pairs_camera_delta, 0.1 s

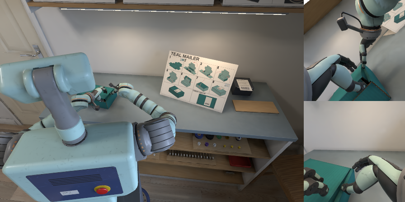R -245 -66 1126, -70 35 62, 30 -64 71, 51, tips 17 8 104, 18 71 105, 3 71 105. L -297 -29 1059, 17 29 94, -28 93 -24, 43, tips 13 -11 105, 18 -67 105, 3 -67 105. Base. Camera 820, -1 -71 -71

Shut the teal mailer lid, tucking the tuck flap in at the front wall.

R: position x=-1 y=+4 z=+4 rotation rx=+0.3 ry=+0.5 rz=-0.3 grip=-1 thumb thumb_x=-11 thumb_y=+1 thumb_z=+0 index index_x=+0 index_y=+0 index_z=+0 middle middle_x=+1 middle_y=-1 middle_z=+0 | L: position x=+12 y=+3 z=-5 rotation rx=+7.9 ry=-0.5 rz=-4.6 grip=-1 thumb thumb_x=+0 thumb_y=-1 thumb_z=+0 index index_x=+0 index_y=+1 index_z=+0 middle middle_x=+0 middle_y=-1 middle_z=+0 | base forward=+0 left=+0 turn_left=+0.0
